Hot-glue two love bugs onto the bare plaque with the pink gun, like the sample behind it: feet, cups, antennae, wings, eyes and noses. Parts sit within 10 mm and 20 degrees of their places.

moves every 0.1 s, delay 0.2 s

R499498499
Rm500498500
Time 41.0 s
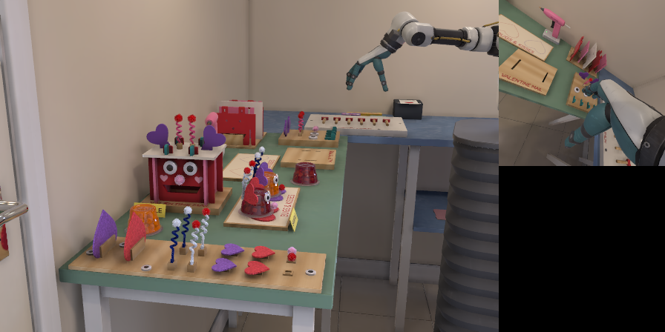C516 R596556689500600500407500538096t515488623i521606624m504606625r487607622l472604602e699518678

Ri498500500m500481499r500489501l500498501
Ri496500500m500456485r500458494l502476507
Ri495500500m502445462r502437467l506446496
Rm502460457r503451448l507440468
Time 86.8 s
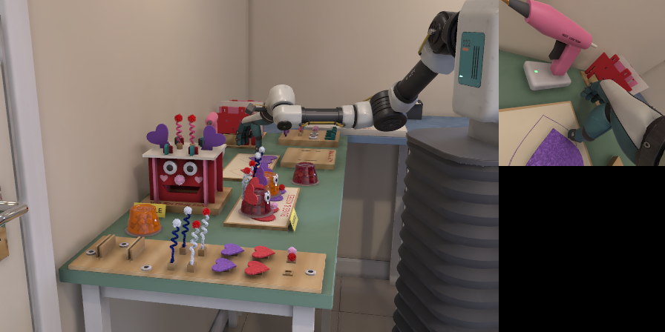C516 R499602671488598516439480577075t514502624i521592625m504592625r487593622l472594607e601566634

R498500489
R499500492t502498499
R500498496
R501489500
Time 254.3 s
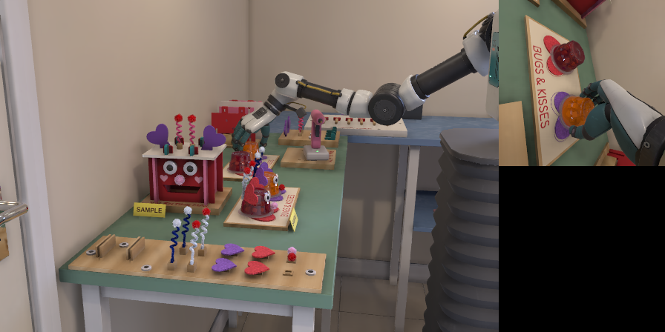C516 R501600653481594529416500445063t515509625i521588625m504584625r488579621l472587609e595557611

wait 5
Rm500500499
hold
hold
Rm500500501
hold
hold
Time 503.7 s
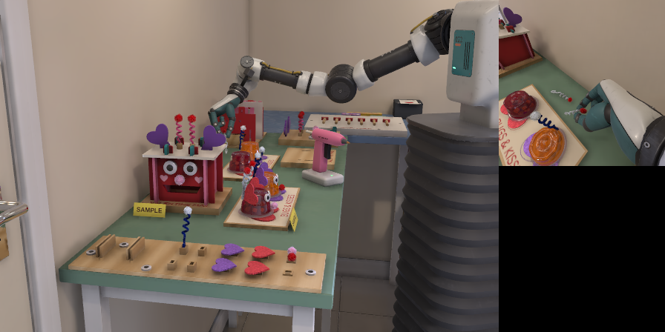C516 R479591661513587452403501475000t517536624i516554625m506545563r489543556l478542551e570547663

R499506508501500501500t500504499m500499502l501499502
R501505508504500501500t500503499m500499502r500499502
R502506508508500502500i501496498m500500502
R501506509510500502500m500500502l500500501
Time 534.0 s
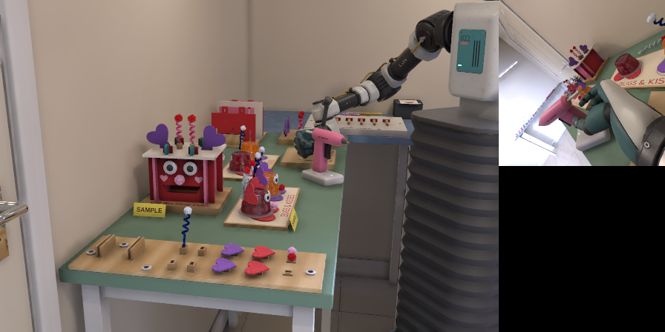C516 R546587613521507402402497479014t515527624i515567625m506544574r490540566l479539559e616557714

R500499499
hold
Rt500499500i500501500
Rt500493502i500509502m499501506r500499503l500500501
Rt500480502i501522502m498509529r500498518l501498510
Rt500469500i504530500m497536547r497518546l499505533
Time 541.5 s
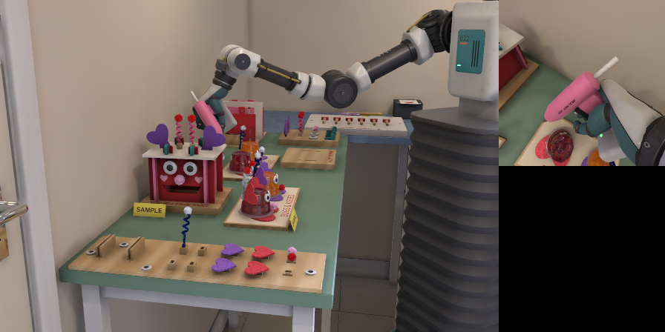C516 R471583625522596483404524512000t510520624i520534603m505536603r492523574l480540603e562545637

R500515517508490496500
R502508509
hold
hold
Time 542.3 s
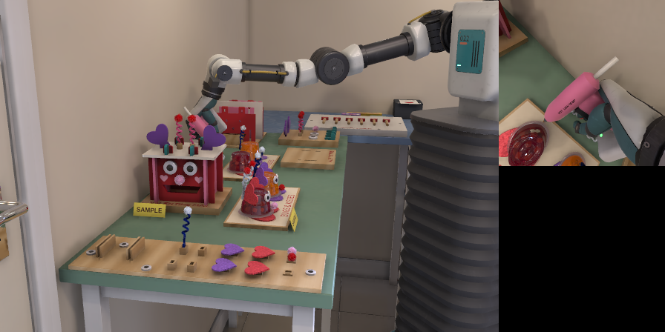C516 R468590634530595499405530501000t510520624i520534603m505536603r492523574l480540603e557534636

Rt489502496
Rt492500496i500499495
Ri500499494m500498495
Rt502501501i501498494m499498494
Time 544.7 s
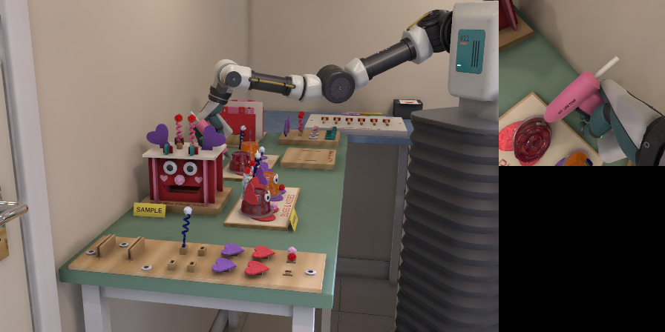C516 R473594633528596500404528500000t498524621i519531595m506534595r493522573l480540603e562547638

Ri502501501m500501501
Ri501500499m500500499
Ri499498493m500494488
hold
Ri499498495m500495491
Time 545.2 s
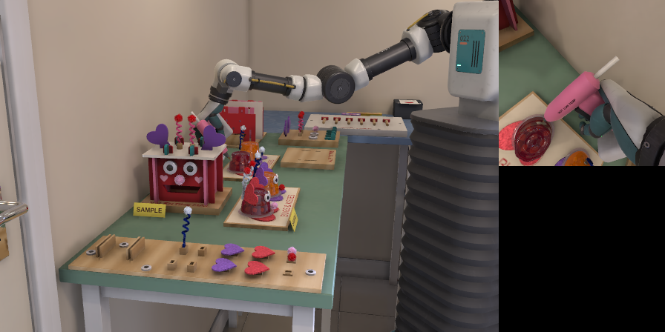C516 R473594633528596500404528500000t498524621i520532597m506535597r493522574l480540603e562547638

Rt500502499i500499498r500501494
Rt500502500
hold
Ri500500499
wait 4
R502496500
R503496500
hold
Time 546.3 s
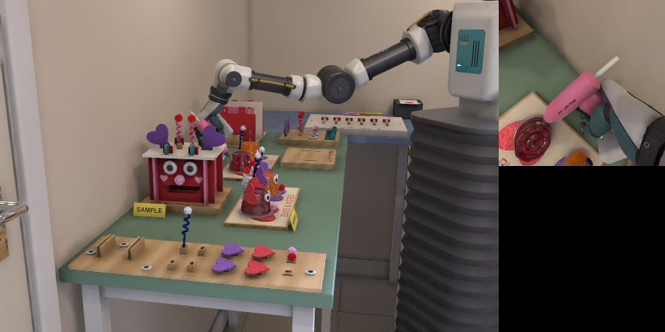C516 R473593633528596500404528500000t498524621i520531593m505533593r492522573l480540603e562547638

R503497500
hold
hold
Ri500499494m500499493
R502497500500500500500i499498493m500495489
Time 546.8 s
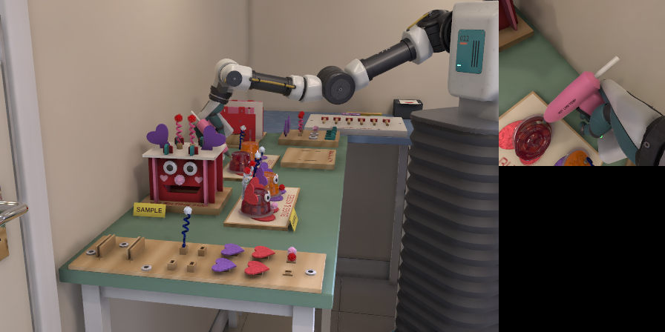C516 R473593633528596500404528500000t498524621i520532593m505533593r492522573l480540603e563548639

hold
Ri499499496
Rt500502500m500497493
Ri500499498
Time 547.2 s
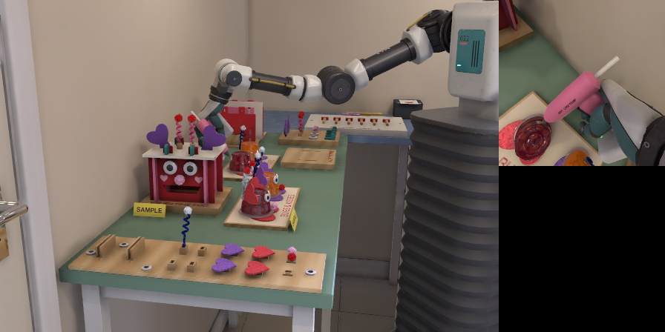C516 R473593633528596499404528500000t498524621i519531589m505532590r492522573l480540603e563547639

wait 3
R502499499
R501502497
R501504499
R500502505
R501499508
R501497506
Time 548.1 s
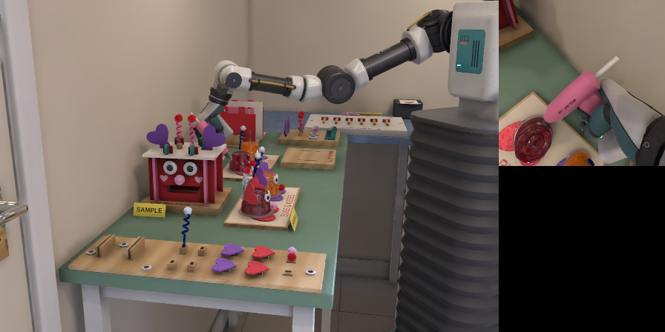C516 R473595633528596499404528500000t498524621i519531589m505531590r492522573l480540603e562547638

hold
hold
hold
Ri500501506m500504509
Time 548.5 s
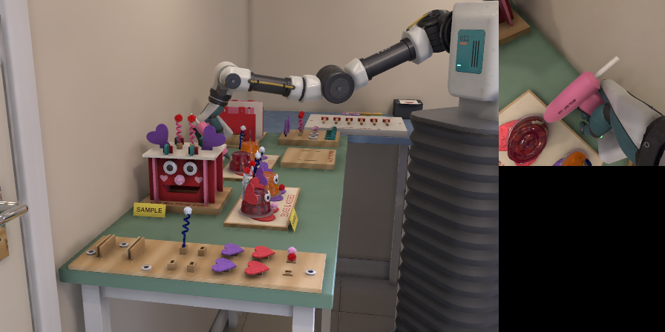C516 R473595635528596499404528500000t498524621i519531589m505531590r492522573l480540603e562547639

Rm500506511
Ri501502506m500508511
Rt500501500i501502506m500506509
Rm500499504
Ri500500504m500495499
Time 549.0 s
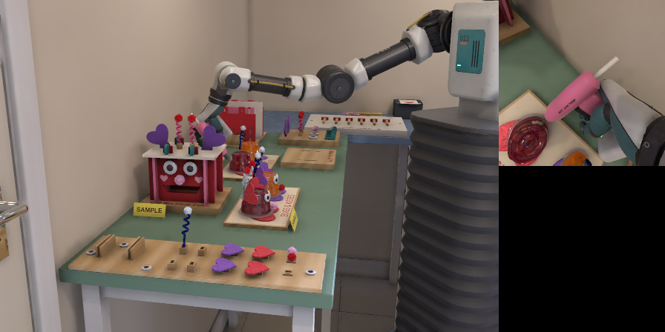C516 R472595635528596499404528500000t498524621i519533597m505537601r492523574l480540603e562547639

hold
hold
Ri499499499m500499498
Rt500501500
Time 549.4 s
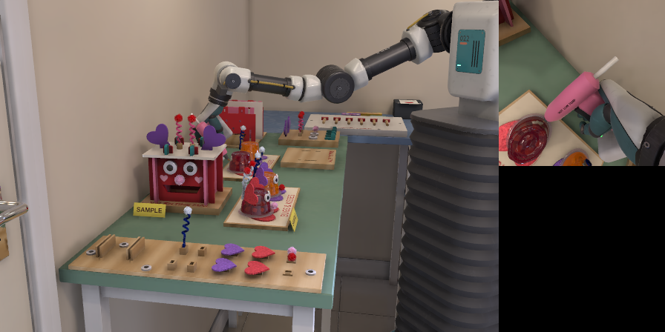C516 R472595635528596499404528500000t498524622i520534603m505535603r492523574l480540603e562547639

Rt499502500
Rt498502499
hold
R498492499t499502499
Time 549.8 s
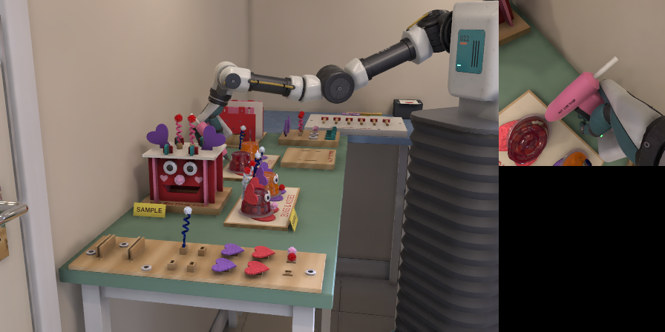C516 R472595635528596499404528500000t498524622i519533602m505534602r492523574l480540603e562547639

R490483498499501501500
R490474493495502501500
R500470487491503501500
R512469483488504501500
R518469480486503501500
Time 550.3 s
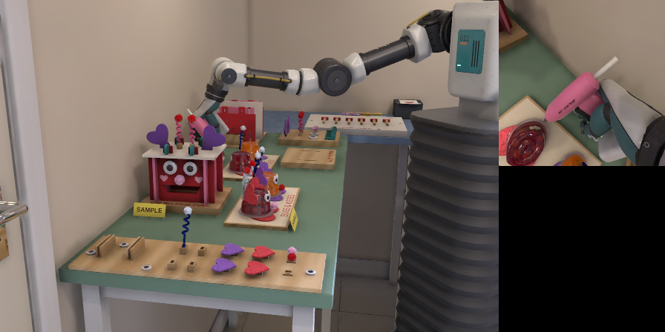C516 R469591634528596497404528500000t498525621i519533602m505534602r492523574l480540603e560540638

R525471474483501500500
R533475467481499499500
R540480461478497499500
R546488454473496501500
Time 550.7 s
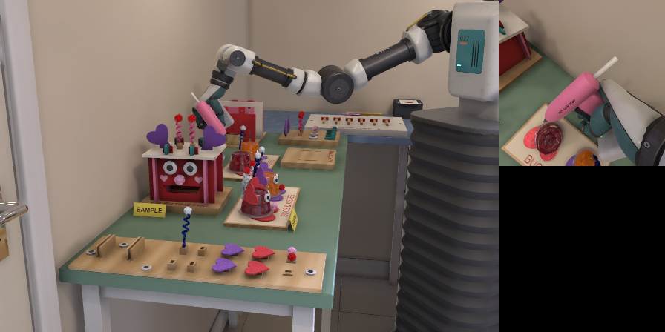C516 R476579624526593476404527498000t498525621i519533602m505534602r492523574l480540603e565552644

R551497446467495502500
R560501441462493502500
R573498439458490502500
R587497441456487502500
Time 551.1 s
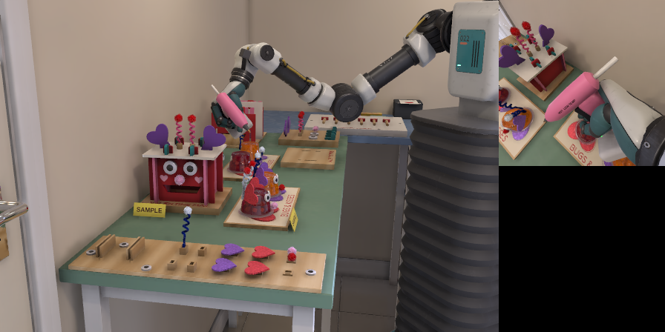C516 R490575608526583450404523486000t498525621i519533602m505534602r492523574l480540603e573564650

R598502448456483499500
R599511460460482496500
R592522474464484494500
R576530485470488494500
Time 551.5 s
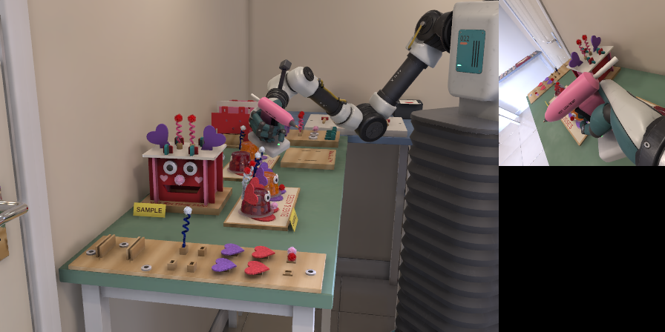C516 R521575586536547419407507463000t498525621i519533602m505534602r492523574l480540603e596581663

R549533494480494496500
R524531498490498498500
R509524499496499499500
R503516499
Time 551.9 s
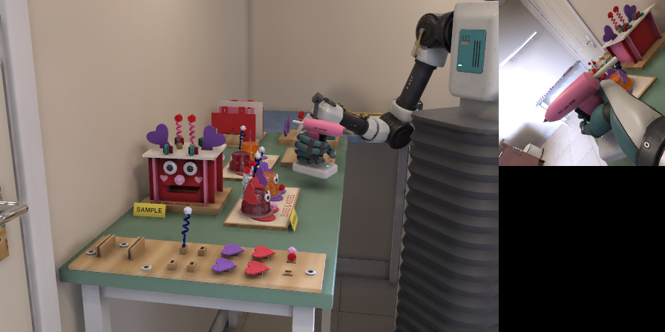C516 R551585579551510415415494448000t498525621i519533602m505534602r492523574l480540603e619588670

hold
hold
hold
R501501499r500500496
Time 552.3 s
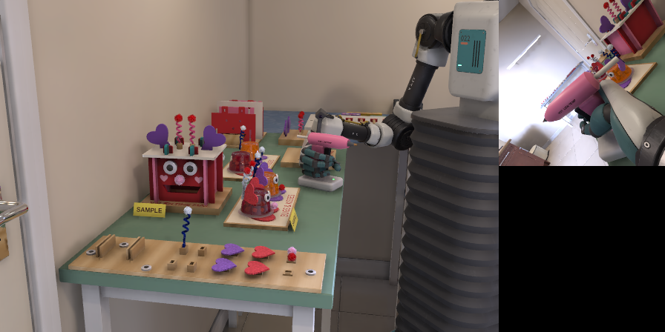C516 R552590579552507415415494447000t498525621i519533602m505534602r492523574l480540603e619589669

Rt500501500r500500499
Rt500498500i500502501m500502501r500501501l499502500
Rt499496500i501503501m500504501r499503501l499503501
Rt501490501i502514509m500513507r498509511l498511503
Rt509472503i503536521m499533518r496546540l498534506
R497498506t510470501i502538520m499537519r497562541l498557498
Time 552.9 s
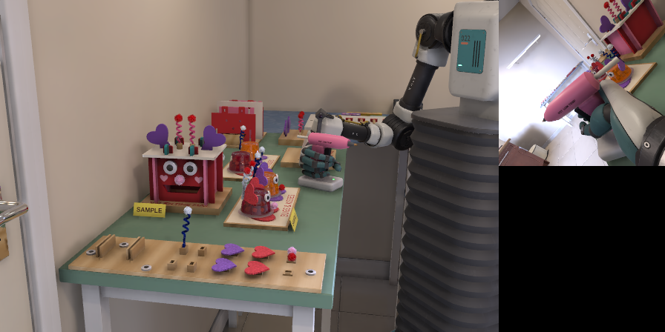C516 R552590579552508415415493447000t498522621i520536603m505537603r492524577l479542604e619589669

R487494523t510482500i500536511m499532512r498552526l496539499
R476491540t509496500i499523503m499523505r499528507l498517498
R470489548t507505501i499515501m500516503l498502500
R474489543t504507501m500510502r500505501l500497501
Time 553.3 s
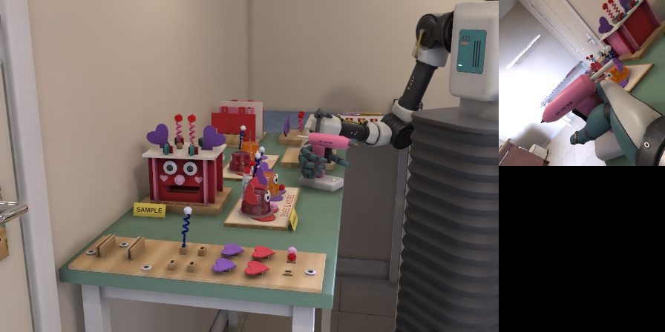C516 R551590581552508415415494447067t508494624i522576625m504575623r488581620l475593607e617587672

R485492524t502506500i500504499r500503500l499500500
R496496508m500502500
Ri500501500
Rr500501500
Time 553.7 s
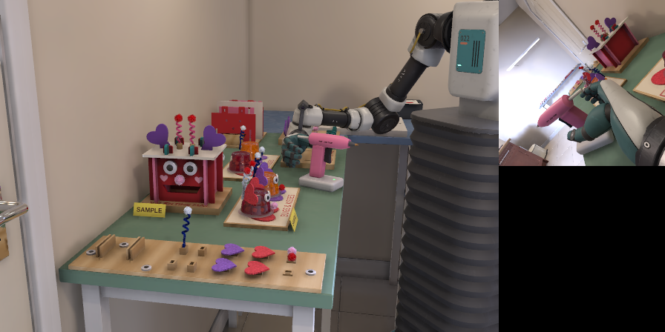C516 R541587598552508415415494447075t515501624i521591625m504591626r488592622l473593607e608578687

Rl501498501
Rt500499500i499501500m500497499
Rt500495500i498506500m500479493r500489500l501494502
Rt500490500i496510499m501462477r501463486l503471501
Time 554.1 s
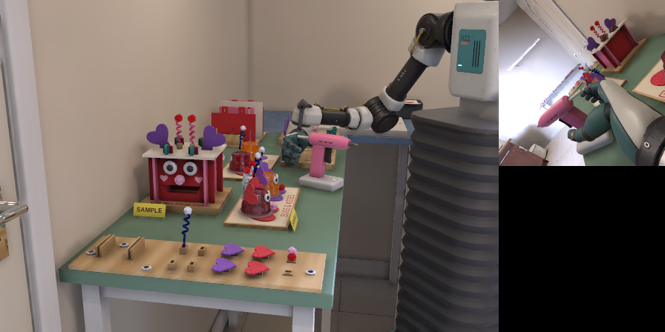C516 R541587597552508415415494447076t515501624i521592626m504592626r488593622l472594607e608578687

Rt500489499i495511498m501460462r502450461l506450483
Rt500492498m501475462r502465452l506455458
Rt500496499m501490477r501487462l502477455
Rr501498482l500498472
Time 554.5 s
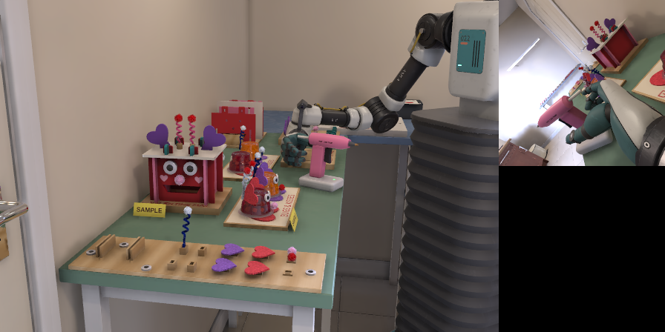C516 R541587597552508415415494447071t515492624i517602625m505553602r488554605l477561607e608578687

Rm501499494l499503491
Rm500500495r500500498l500501497
R497497502502501503500t500508502i500486502r500500499l501500498
R485492510508503510500t500512502i500482502l501500498
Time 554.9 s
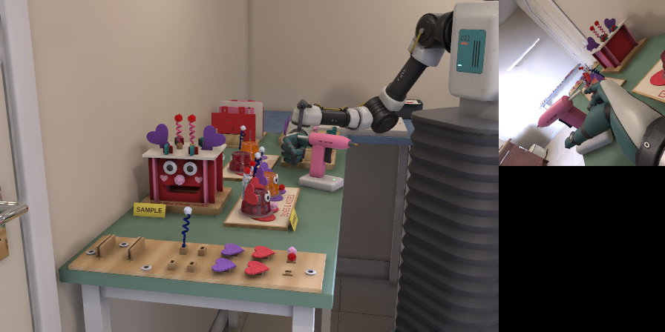C516 R541587597552508415415494447072t515488623i515606624m506543578r490540567l478539562e608578687

R469484523516505519500t500512501i500485501
R450470540525507528500t500511500i500489500
R438460554531510529500t500509500i500489500
R435454565533513517500t500510500i500489500
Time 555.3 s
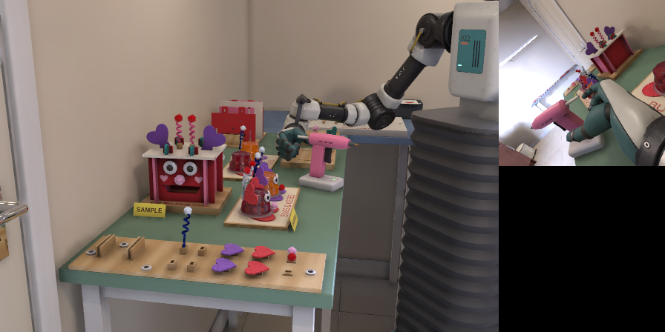C516 R535585601548521415415489449052t515499625i515589626m506544574r490540566l479539560e605574690

R438460572533517503500t500510500i500489500
R440478578534520492500t500509500i500487500
R441502580535521491500t500509500i500494500
R440525578533517497500t500509500i500494500
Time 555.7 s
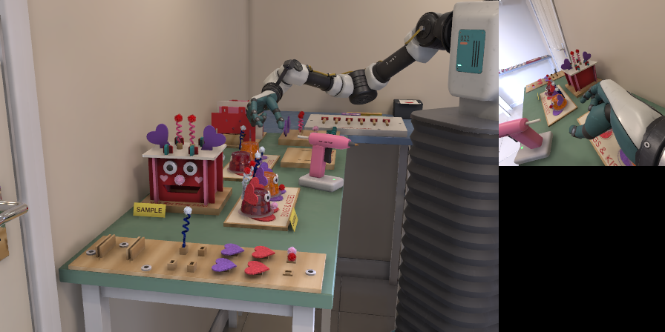C516 R510572625526564428411487457033t515511625i515575626m506543574r490540566l479539560e593555703

R444541571530509504500t500510500
R454552560526502508500t501506499i501491498r500500499l500500499
R468556544521498508500t500502499i500499499r500500499
R485555522514497506500t500503500r500501500
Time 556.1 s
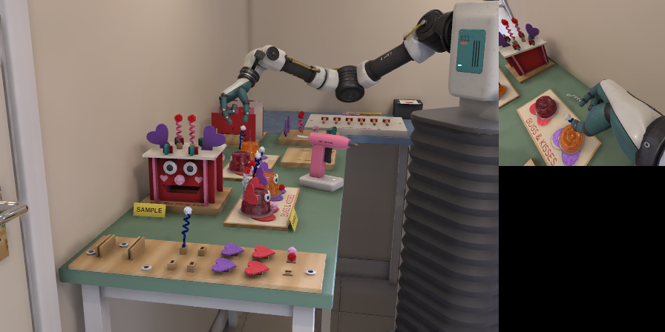C516 R487578656515588456403505476018t515522625i515567626m506543574r490540566l479539560e581554692

R497549503508498503500r500500501
R504538493l500500501
R505527492
R503513495
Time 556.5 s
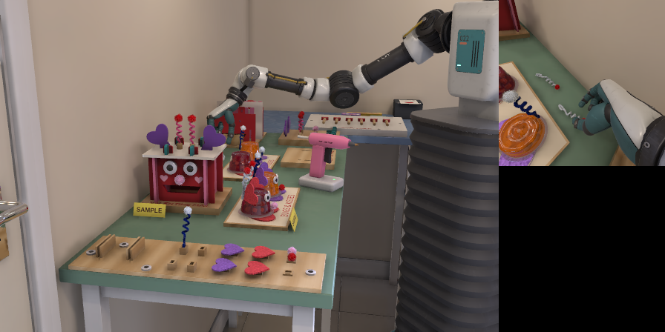C516 R478599668509596475403502474013t515527625i516565625m506544574r490540566l479539559e577557682

hold
hold
hold
R501499500t500506500i500497501
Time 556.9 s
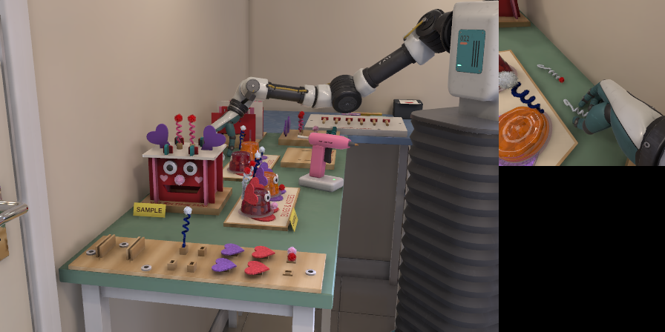C516 R478606666509597476403502474012t515528625i516565625m506544574r490540566l478539560e577560679

R500501500
R500501500t500506500i500496500
Rt500506500i500494500
Rt500505500i500494500
R503501500t499506500i500494500
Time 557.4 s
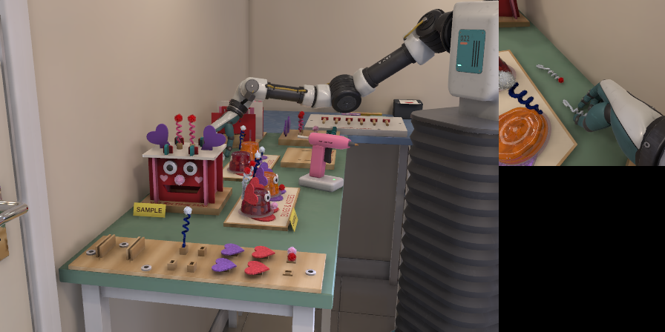C516 R478606666508597476403502474005t515533625i516562626m506544574r490540566l478539560e577559678

Rt500504499i501496499
R503499500t501508497i502491497m500500499r500500498l501500498
R502486500500499500500t501513495i502487495m500500497r500500497l501500497
R500469499501497502500t501514495i502486495r500500497
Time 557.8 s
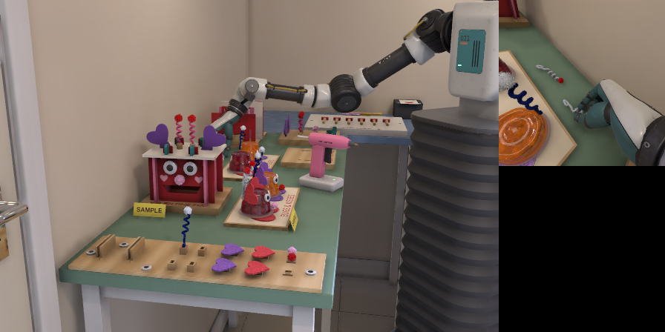C516 R478606666508597475403502474000t515536626i516560627m506544574r490540566l478539560e577559679

R494447493504486509500t501512496i502489496m500500497r500500497l501500497
R492436484509473517500t501507498i501493498m500500497r500500497
R500442471515460522500t501506498i501494498m500500497r500500497l500500498
R513457460519452524500i500494498m500500497r500500497l500500498
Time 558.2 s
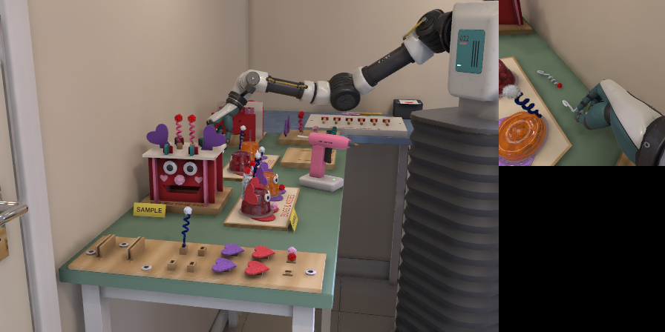C516 R477597666506597478405499468000t515537625i516558626m506544571r490540563l479539557e576557681

R523474456523449525500t501507497i501493497m500500497r500501498l500501498
R526483459526450527500t501509497i501492497m500500497r500501498
R519489468529454531500t501510497i501491497m500500497l500501498
R509492474531458534500t501511497i501490497m500500497r499501498
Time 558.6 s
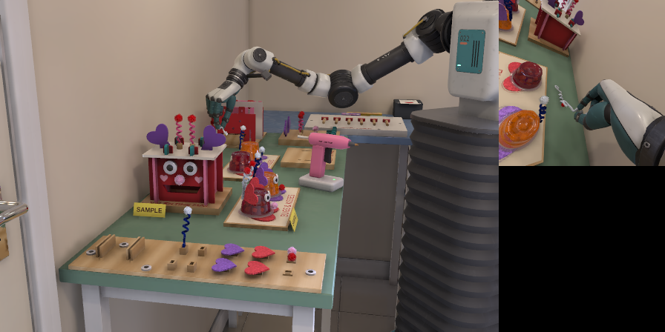C516 R478580654483598498441488420000t515537624i516558626m506544567r490540560l479540554e576556681

R500499473530460538500t502512496i502488496m500501498
R497509466527461539500t502511496i502489496m500501498r500501498l500501499
R505522452520460538500t502512496i502488496r500501499
R515531441514460535500t501509497i501491497r500501499l500501499
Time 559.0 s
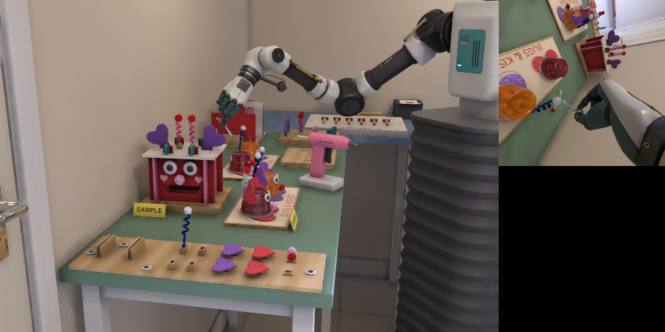C516 R481576643439578512495511401000t515537624i516557625m506544564r490541557l479541552e580563678

R523530446508468527500t501510497r500501499
R524523461505479519500t501511496i502489496
R520511480502490510500t501512496i502488496
R515504492501496504500t501510497i501490497
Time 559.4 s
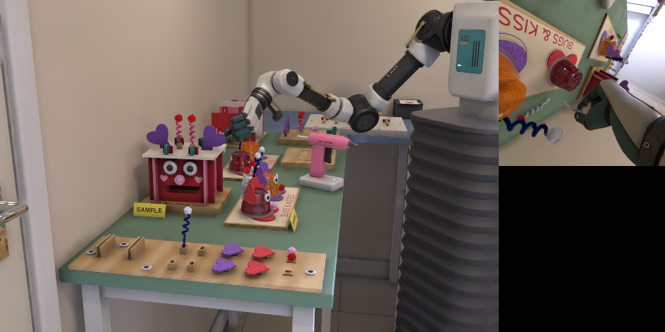C516 R483585623411543486531537412000t516538624i516557625m506545563r490542556l478542551e590575671

R508499499500499501500t501506498i501494498
Rt501505499i501495499m500500501r500500501l500500501
Ri501495498m500499502l501499502
Rr500500502
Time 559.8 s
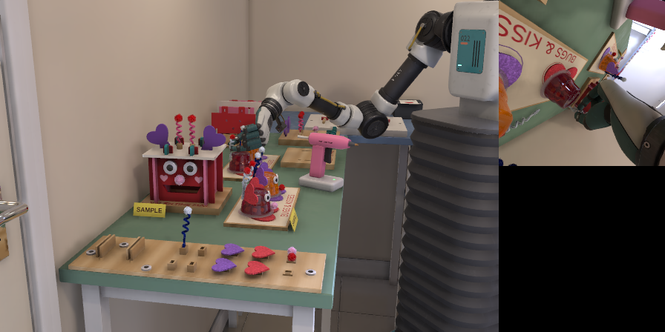C516 R489588618409535479535542416000t515538624i516557625m506545563r490543556l478542551e596579671

Rm500500502
hold
hold
hold
